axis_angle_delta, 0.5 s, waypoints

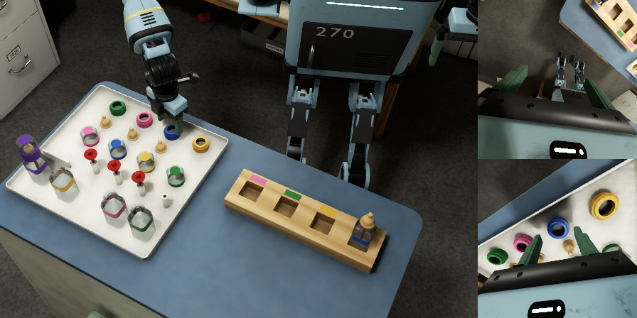R 223 -470 834, 0 -1 -100, 59 81 -1, 62. L 273 207 1197, 0 0 -100, 0 -100 0, 110. Base. Camera 1186 -163 2019, -59 -7 -81, -12 99 0

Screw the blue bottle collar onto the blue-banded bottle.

right position: 0.0 0.4 -3.1
left position: 0.0 0.0 0.0
base: 0.0 0.0 0.0
